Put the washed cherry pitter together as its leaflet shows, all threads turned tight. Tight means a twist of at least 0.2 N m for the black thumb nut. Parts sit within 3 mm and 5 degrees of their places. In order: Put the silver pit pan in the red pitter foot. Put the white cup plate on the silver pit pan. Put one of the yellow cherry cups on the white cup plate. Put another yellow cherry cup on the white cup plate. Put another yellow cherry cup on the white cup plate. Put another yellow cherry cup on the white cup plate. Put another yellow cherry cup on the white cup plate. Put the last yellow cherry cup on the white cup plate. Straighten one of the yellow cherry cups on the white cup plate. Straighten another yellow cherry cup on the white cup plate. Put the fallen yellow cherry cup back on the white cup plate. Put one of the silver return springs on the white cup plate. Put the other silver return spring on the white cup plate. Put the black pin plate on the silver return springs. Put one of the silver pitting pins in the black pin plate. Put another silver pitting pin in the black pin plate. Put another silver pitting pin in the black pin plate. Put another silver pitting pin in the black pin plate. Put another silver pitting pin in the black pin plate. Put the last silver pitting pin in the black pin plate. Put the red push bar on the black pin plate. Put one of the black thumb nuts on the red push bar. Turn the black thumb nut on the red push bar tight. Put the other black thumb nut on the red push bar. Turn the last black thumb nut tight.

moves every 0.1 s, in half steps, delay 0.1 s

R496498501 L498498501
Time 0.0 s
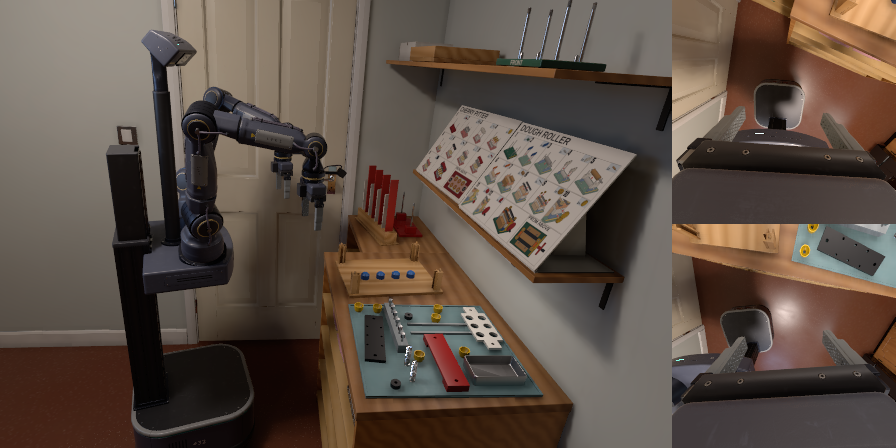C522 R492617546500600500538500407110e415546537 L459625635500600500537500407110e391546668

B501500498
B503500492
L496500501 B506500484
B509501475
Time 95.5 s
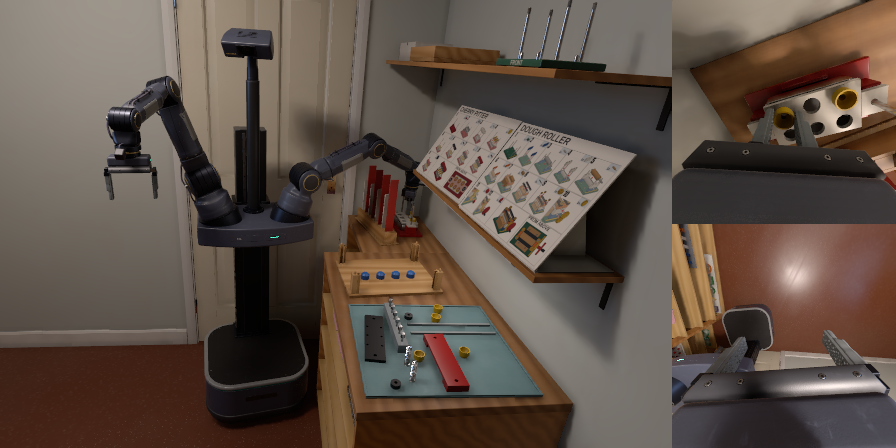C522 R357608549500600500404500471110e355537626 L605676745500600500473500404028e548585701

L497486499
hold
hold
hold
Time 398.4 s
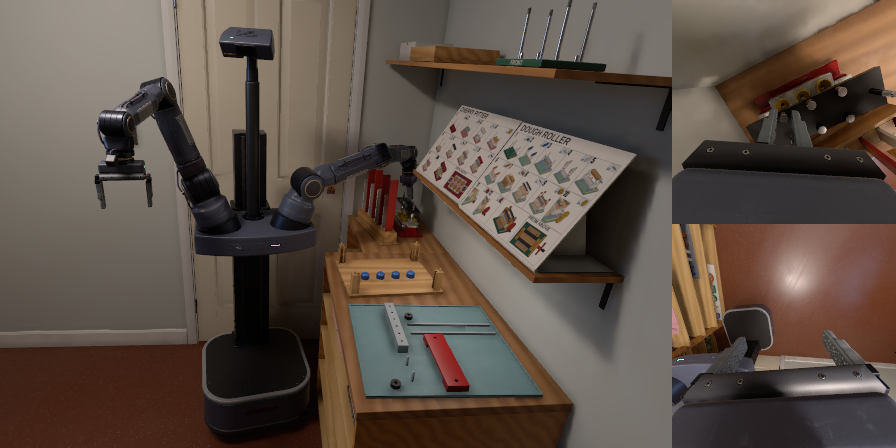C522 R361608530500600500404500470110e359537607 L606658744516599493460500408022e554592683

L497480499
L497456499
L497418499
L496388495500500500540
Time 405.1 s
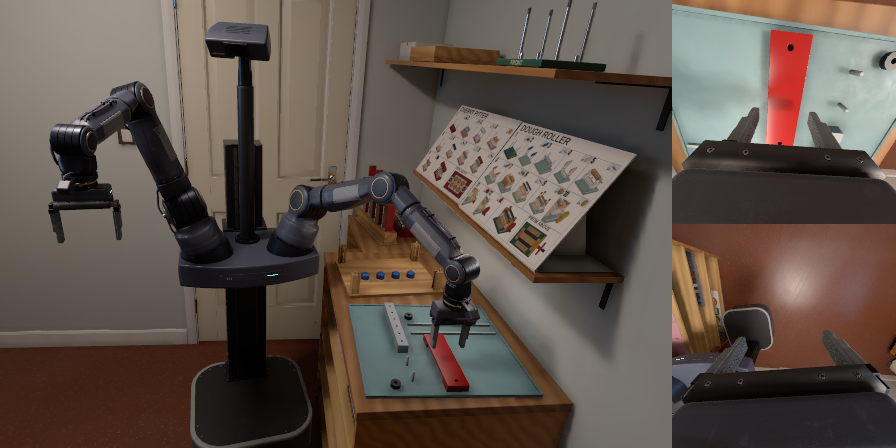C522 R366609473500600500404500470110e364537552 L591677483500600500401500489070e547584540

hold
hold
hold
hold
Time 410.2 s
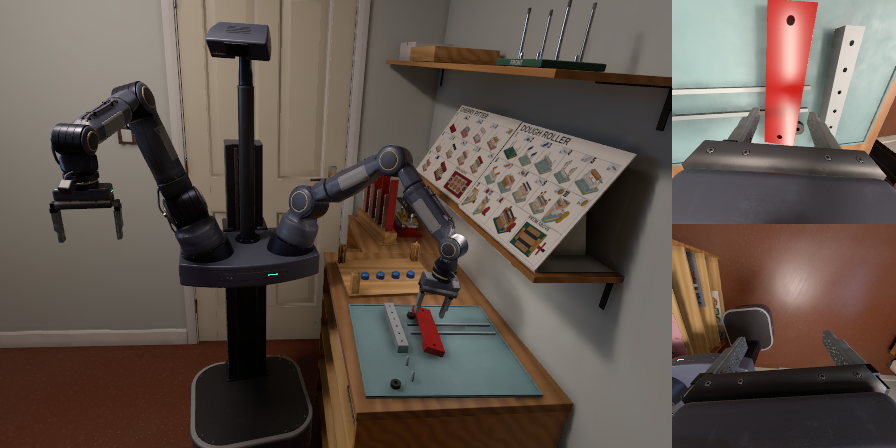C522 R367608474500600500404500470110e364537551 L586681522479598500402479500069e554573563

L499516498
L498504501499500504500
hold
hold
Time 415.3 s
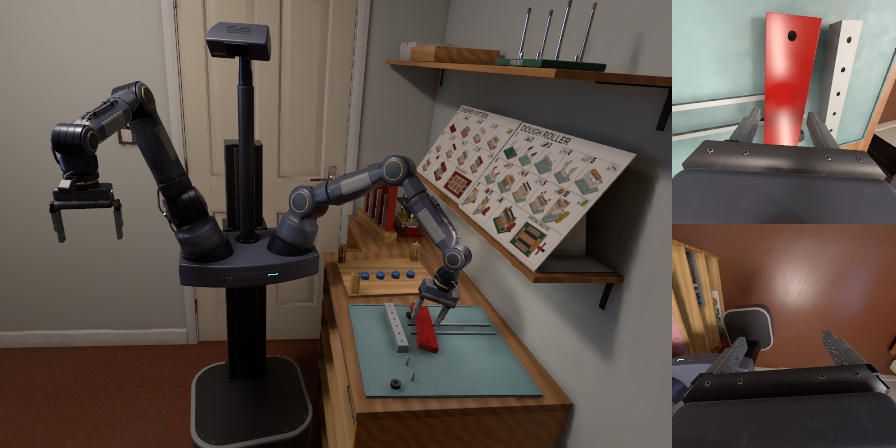C522 R366608474500600500404500470110e364537551 L584685521472596502404472505067e557578561

L494512502
L496506501
hold
hold
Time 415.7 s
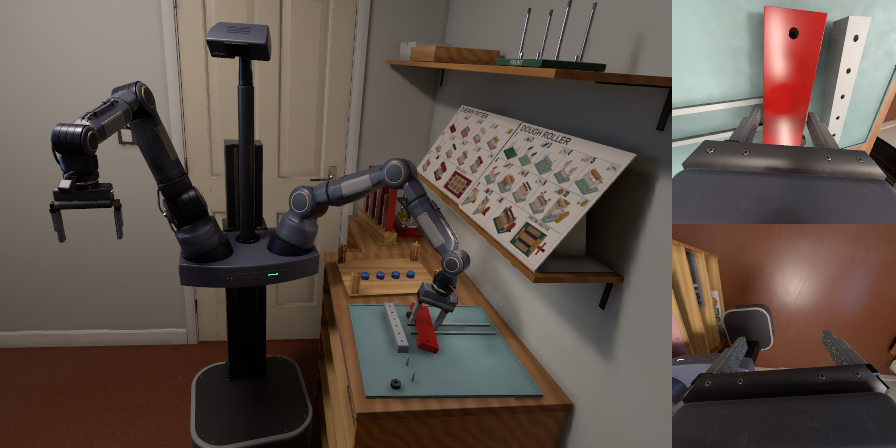C522 R366608474500600500404500470110e364537551 L583688521472596502404472505067e557579561

L498498501499500498477
hold
L498498501500500500500
L501498502
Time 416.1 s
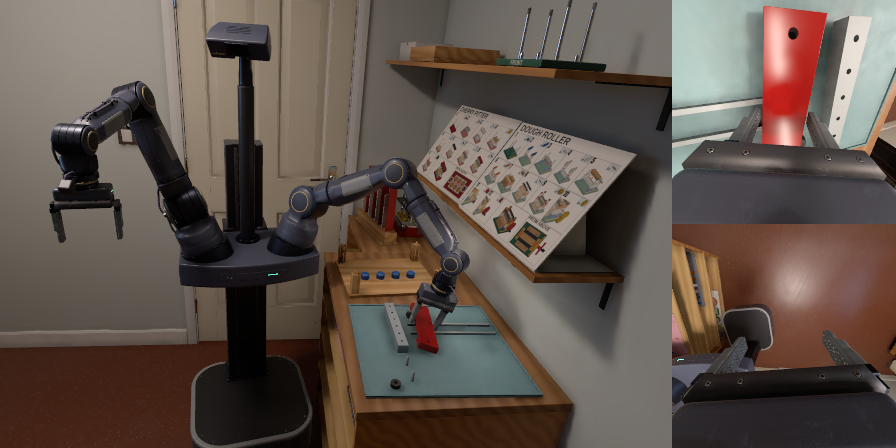C522 R366608474500600500404500470110e364537551 L583688521473596502404473505067e557578561

hold
hold
hold
hold
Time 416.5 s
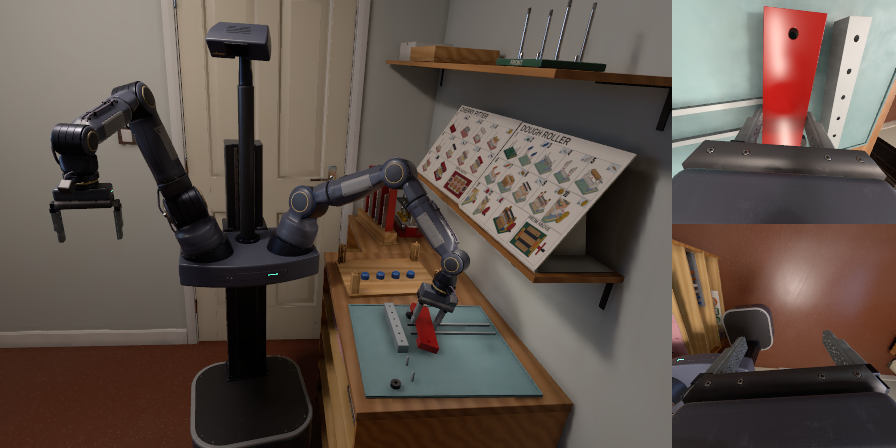C522 R366608474500600500404500470110e364537551 L583688521473596502404473505058e557579561

L498492501
L498484501
L498478501
L499478503
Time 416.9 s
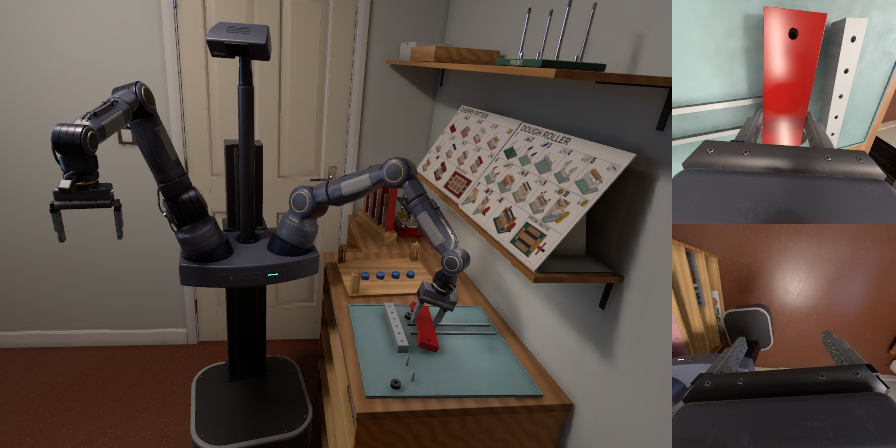C522 R367608474500600500404500470110e364537551 L583686521473596502404473505058e556577561

L499482503
L500488500
hold
hold
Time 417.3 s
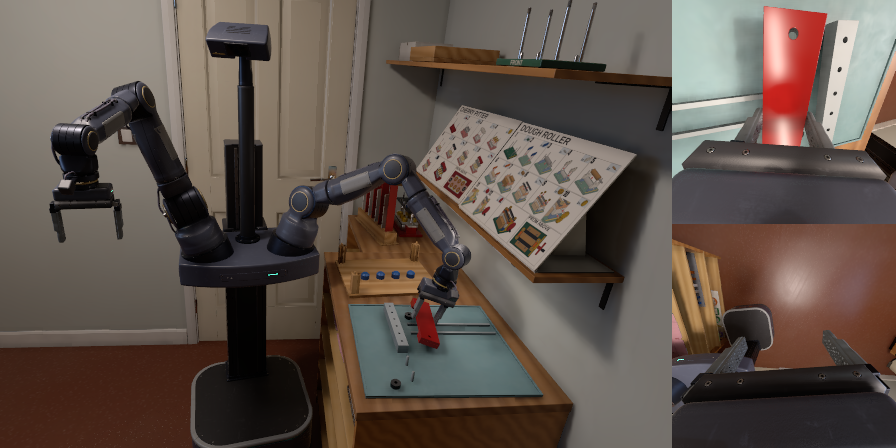C522 R366608474500600500404500470110e364537551 L583683521473596502404473505058e556576561

L499498503
hold
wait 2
L496490501499500492500
L494484502498500482500
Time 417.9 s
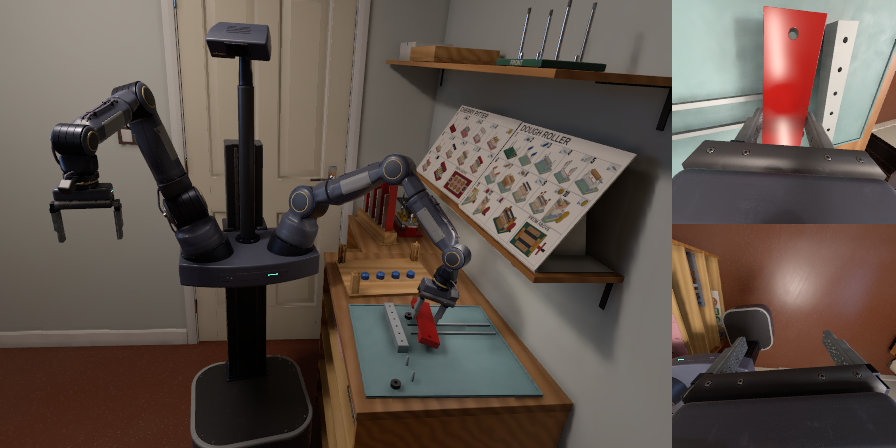C522 R367608474500600500404500470110e364537551 L583683521473596502404473505058e556576562

L493476504498500473500
L492470507499500471500
L490462514498500475500
L486456521499500484500
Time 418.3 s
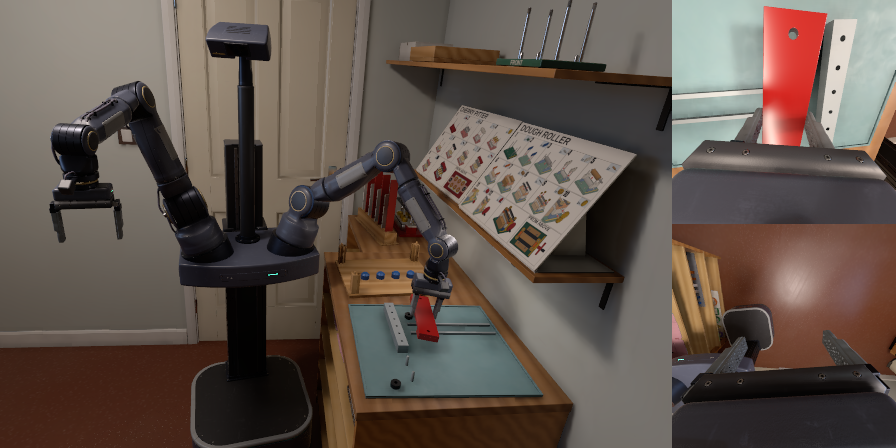C522 R366608474500600500404500470110e364537551 L581678523493600500400493505058e547563563

L487458525501500489500
L490464520499500492500
L494478513
hold
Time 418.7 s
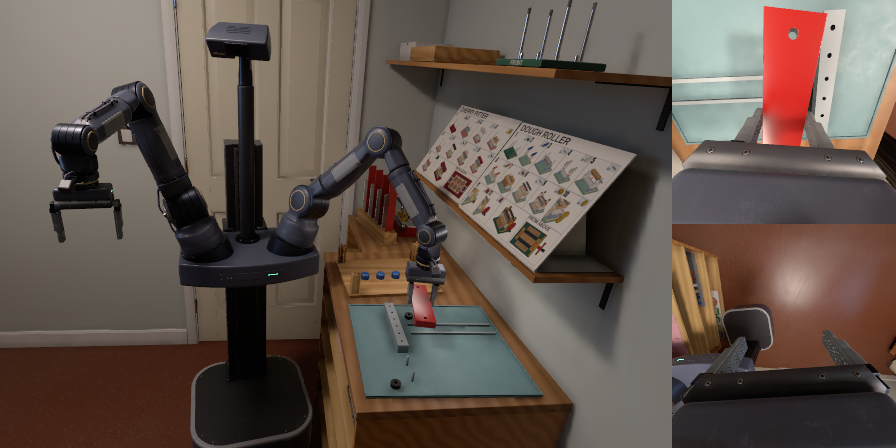C522 R366608474500600500404500470110e364537551 L579671526500600500400500505058e543557567

hold
hold
L497488511
L495476525
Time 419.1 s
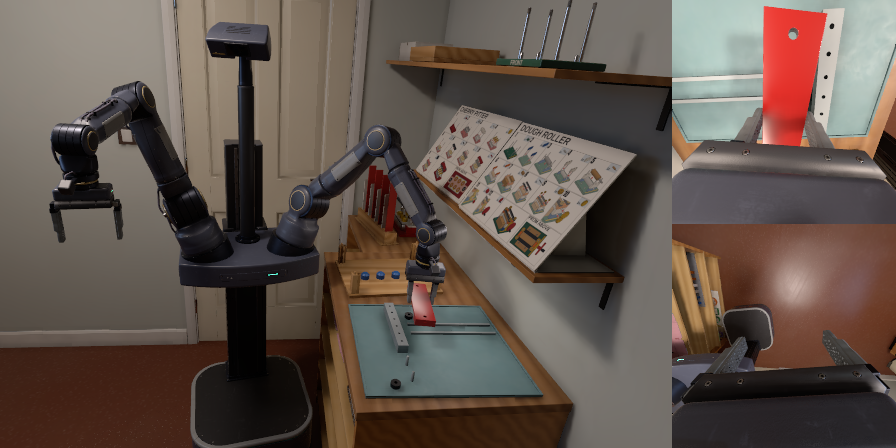C522 R367608474500600500404500470110e364537551 L579670527499600500400499505058e542556568

L495460556500498500500
L491448587500496500500
L489440609500494500500
L488432622500494500500
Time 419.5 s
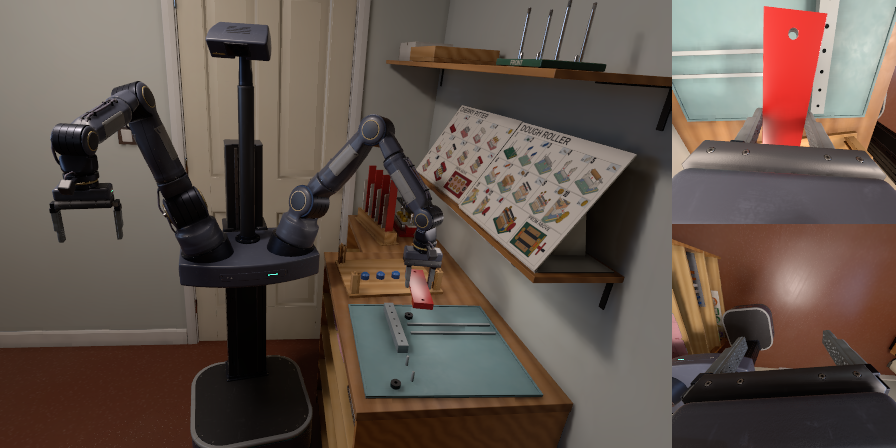C522 R366608474500600500404500470110e364537551 L578662540500600500400500503058e538550576

L486430625500494500500
L487430626502494499500
L487430626502494499500
L487432626501494502500
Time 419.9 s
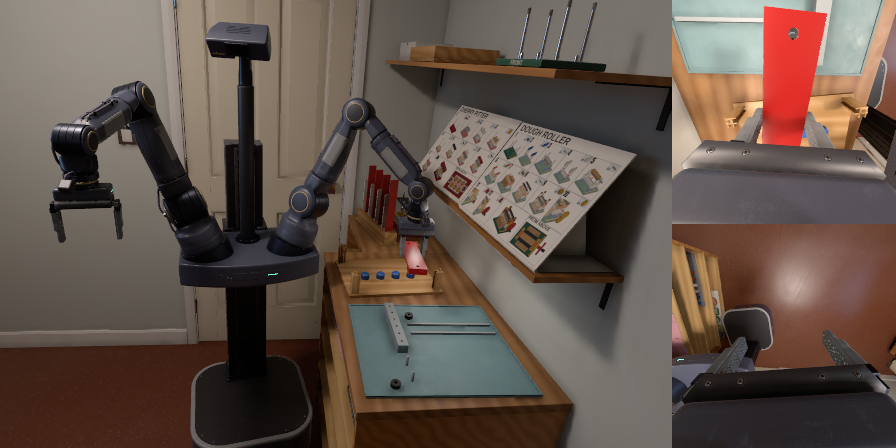C522 R366608474500600500404500470110e364537551 L576646569501600500400501498058e520539596

L487430626501494502500
L489430626500494500500
L489430626502494499500
L488430628502494499500
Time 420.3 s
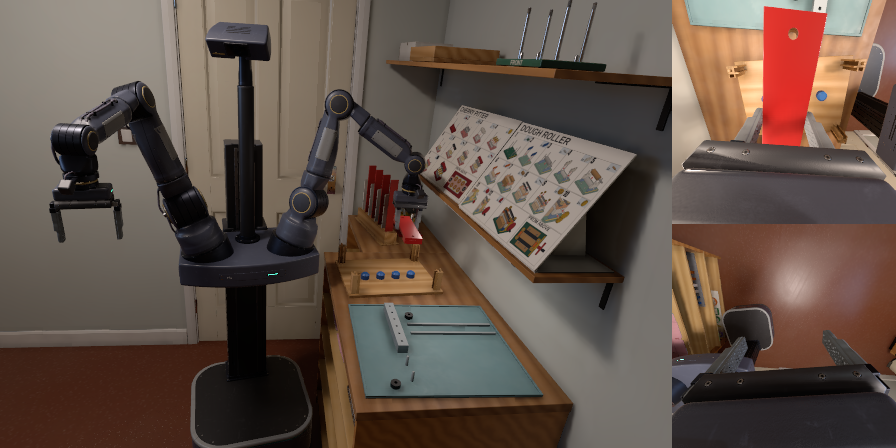C522 R366608474500600500404500470110e364537551 L574633592500600499400500495058e509535602

L489430626500494500500
L489430628500494500500
L489430628503494501500
L488432624503494501500
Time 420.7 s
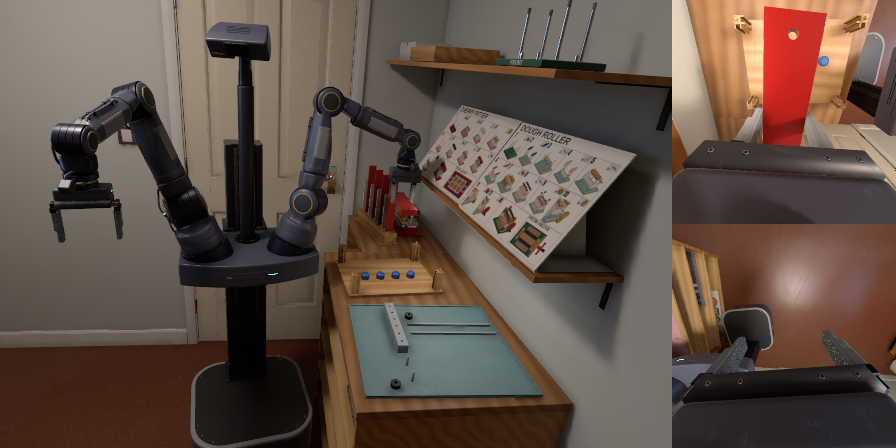C522 R366608474500600500404500470110e364537551 L571619619500600499400500490058e499534605

L489432621
L490438611500496500500
L493454587502496499500
L493470557
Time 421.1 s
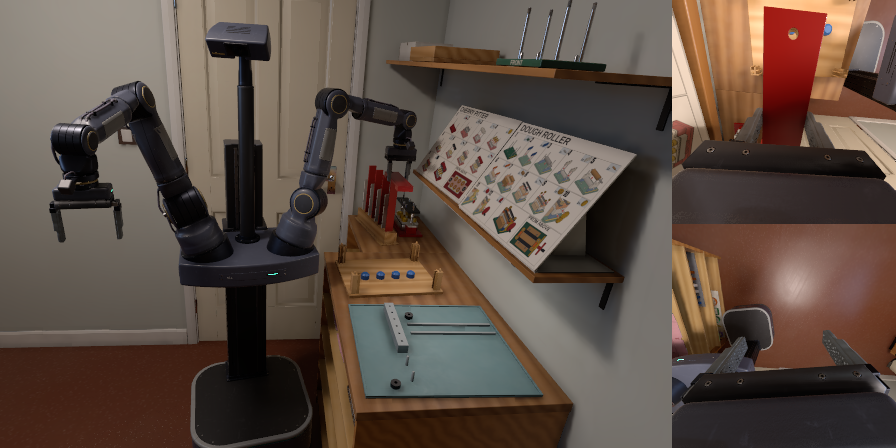C522 R366608474500600500404500470110e364537551 L569606643500600500401500487058e502534603

L496486527
L498494507500498500500
L500498500
hold
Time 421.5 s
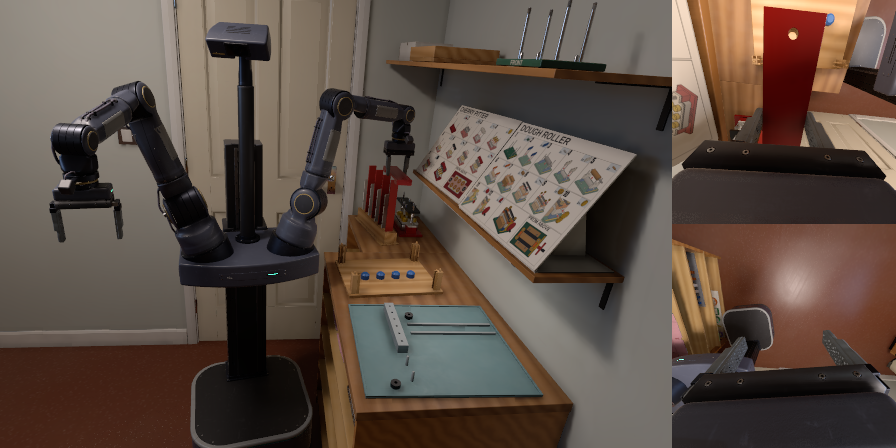C522 R366608474500600500404500470110e364537551 L569603648500600500401500486058e506535602

hold
B494501500
B483503500
B469506500
B458508500
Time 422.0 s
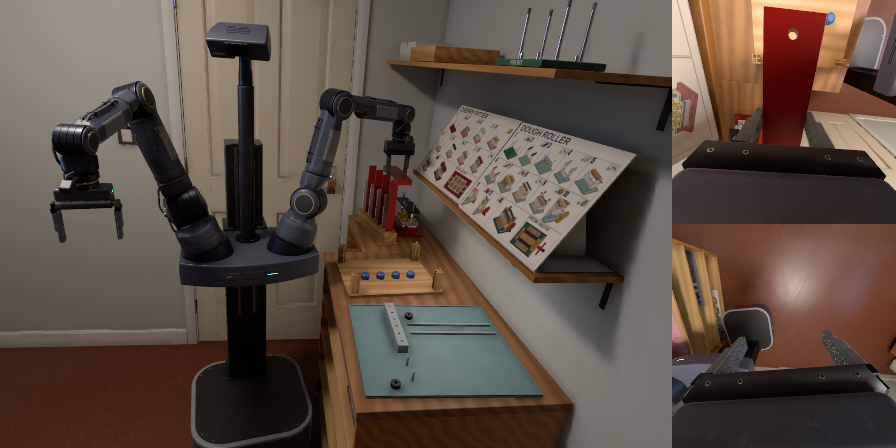C522 R366609477500600500404500470110e363537558 L568603651500600501401500486058e505535609

B449510500
B443511500
B438512500
B436512500
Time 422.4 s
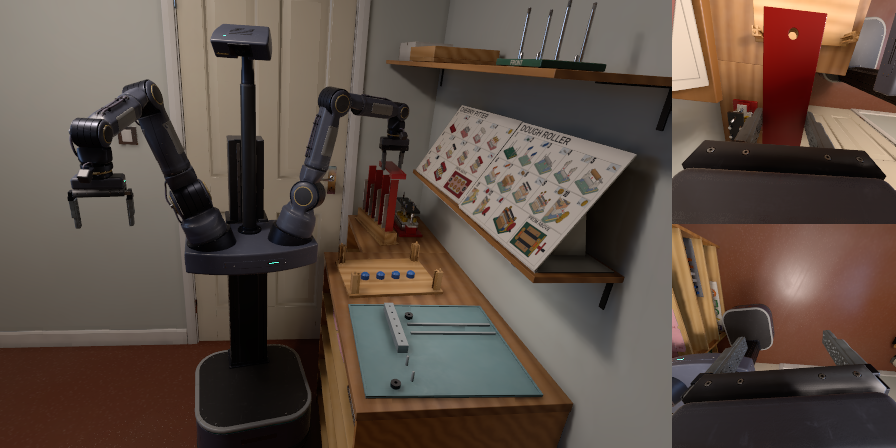C522 R363608501500600500404500470110e361537581 L566603675500600500401500486058e503535632

B436512500
B439511500
B446510500
B454509500
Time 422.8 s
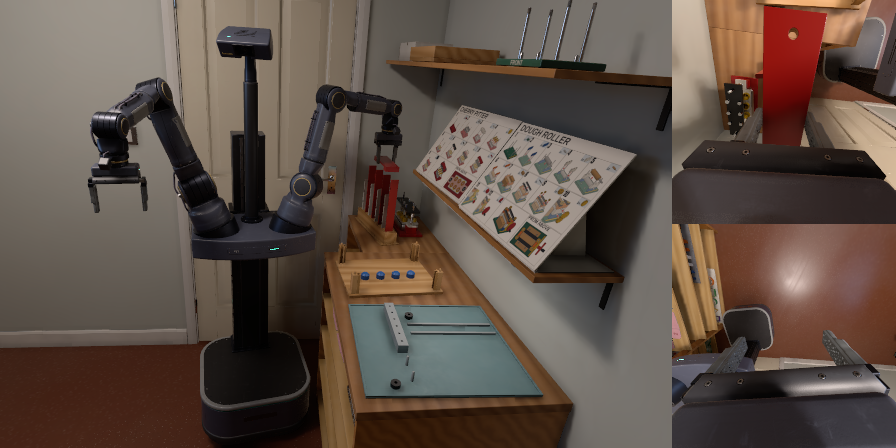C522 R360608528500600500404500470110e358537607 L562603702500600500401500486058e500535658

B465507500
B476505500
B489502500
hold
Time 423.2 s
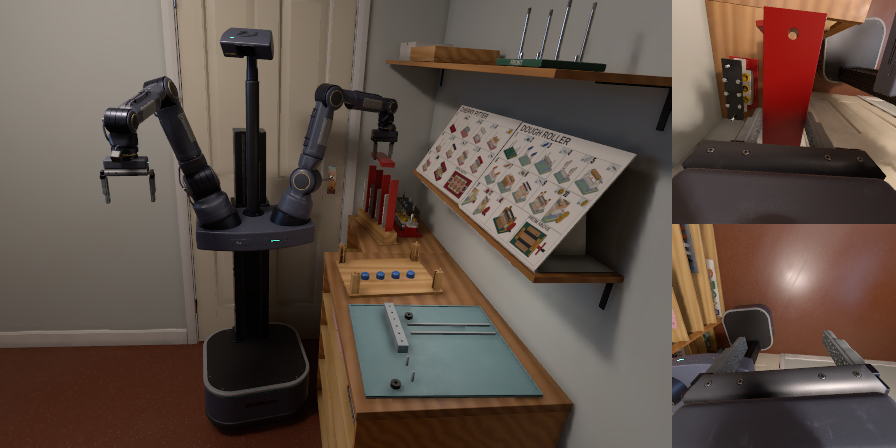C522 R359608542500600499404500470110e357537618 L561603716500600500401500486058e498535669

hold
hold
hold
L515500512
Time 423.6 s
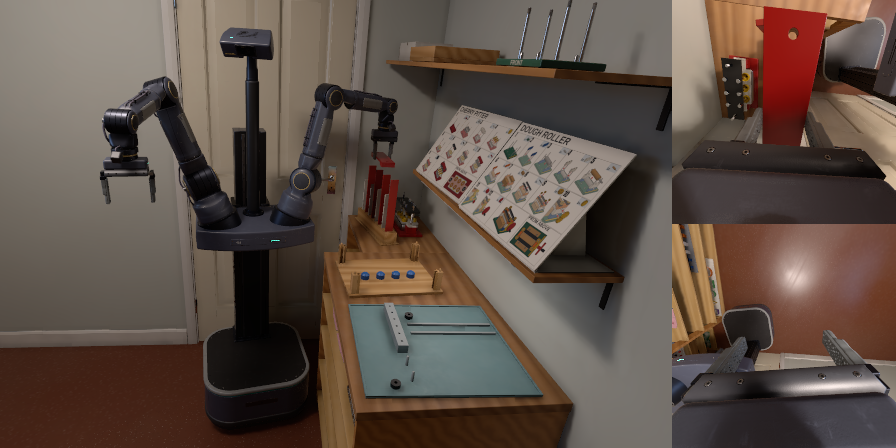C522 R359608541500600500404500470110e357537618 L561603715500600500401500486058e498535669

L537504522
L568516534
L593528547
L608546553502502499500
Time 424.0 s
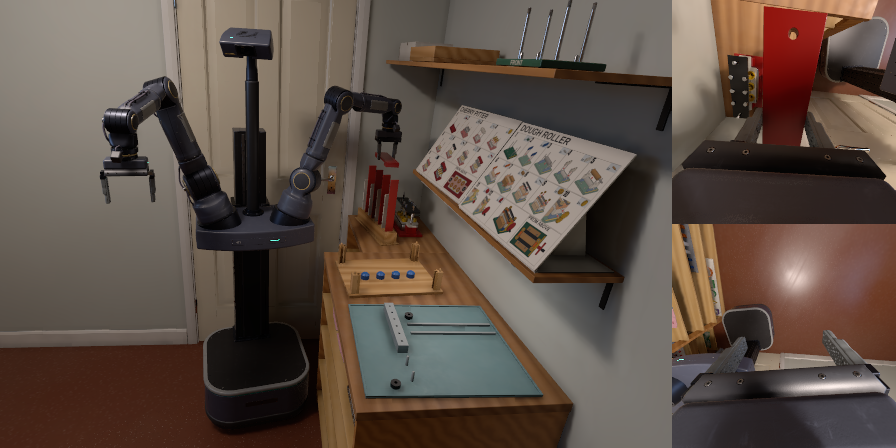C522 R359608541500600500404500470110e357537618 L571605720500600500401500486058e522543664

L607560555
L598564554
L588562549499500498500
L565562538
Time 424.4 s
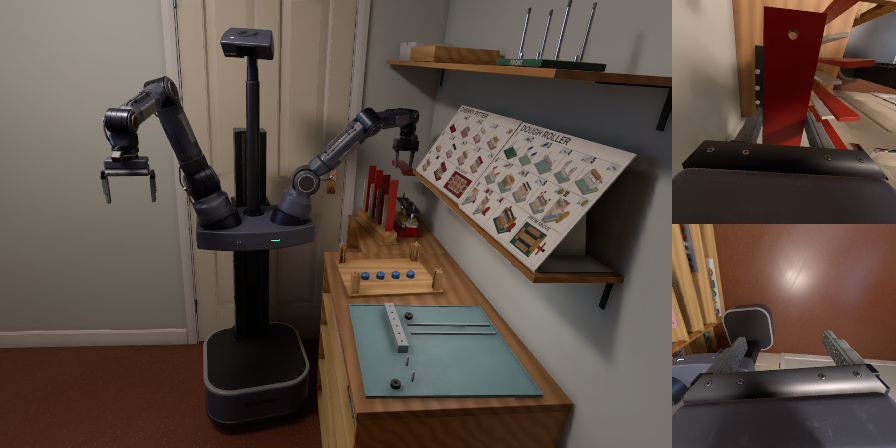C522 R359608541500600500404500470110e357537618 L593618731500600500401500487058e544564674

L540564525
L518566511
L505566503
L497568499
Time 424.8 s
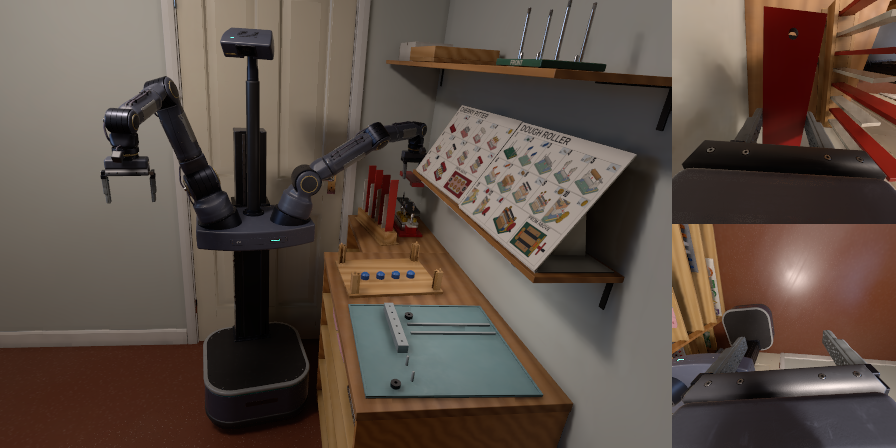C522 R359608541500600500404500470110e357537618 L601633736500600500401500487058e549572677

L496566499
L497558499
L499544498
L498522501
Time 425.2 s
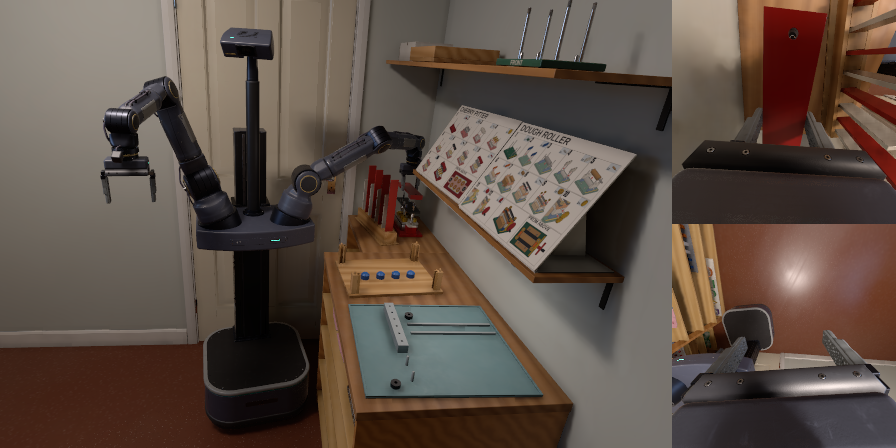C522 R359608541500600500404500470110e357537618 L601645736500600500401500487058e551575677

hold
hold
hold
hold
hold
